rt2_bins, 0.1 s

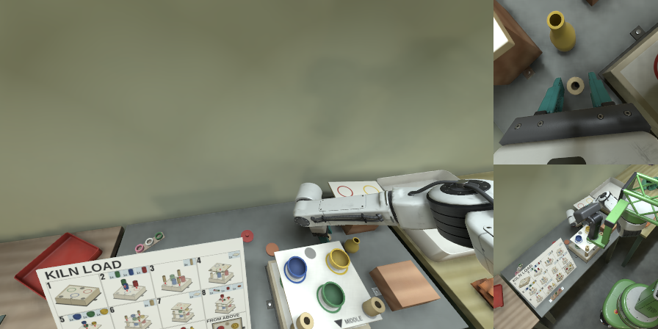R 745 -229 801, -33 -38 -87, -76 65 0, 46. Base. Camera 522 169 1476, 71 -23 -67, -31 -95 0

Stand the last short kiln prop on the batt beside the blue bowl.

0 128 128 126 128 128 128 189 128 128 128
